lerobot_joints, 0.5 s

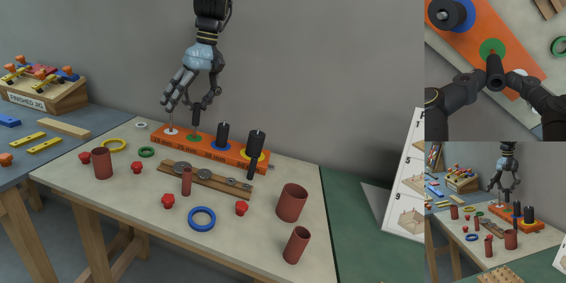R joints 47 43 31 95 -24 52 -128, 686 -291 154, -4 5 -100, -52 85 6, 19, tips 0 -21 175, 30 100 175, 0 21 178, -30 100 175. Torso joints 570. Camera 49 -370 384, 87 2 -49, 9 -99 12
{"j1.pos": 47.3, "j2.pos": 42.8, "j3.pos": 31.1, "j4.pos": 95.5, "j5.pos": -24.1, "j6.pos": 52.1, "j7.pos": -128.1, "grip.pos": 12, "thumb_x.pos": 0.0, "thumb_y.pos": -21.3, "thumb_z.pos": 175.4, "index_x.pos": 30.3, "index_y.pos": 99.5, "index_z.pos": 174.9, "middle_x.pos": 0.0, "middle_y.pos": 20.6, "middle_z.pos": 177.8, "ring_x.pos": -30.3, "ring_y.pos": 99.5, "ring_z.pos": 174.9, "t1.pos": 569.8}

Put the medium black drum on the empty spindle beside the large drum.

{"j1.pos": 46.1, "j2.pos": 46.3, "j3.pos": 29.3, "j4.pos": 95.9, "j5.pos": -26.0, "j6.pos": 48.2, "j7.pos": -127.0, "grip.pos": 2, "thumb_x.pos": 0.0, "thumb_y.pos": -10.7, "thumb_z.pos": 171.6, "index_x.pos": 30.3, "index_y.pos": 99.3, "index_z.pos": 175.0, "middle_x.pos": 0.0, "middle_y.pos": 3.6, "middle_z.pos": 171.3, "ring_x.pos": -30.3, "ring_y.pos": 99.3, "ring_z.pos": 175.1, "t1.pos": 569.9}
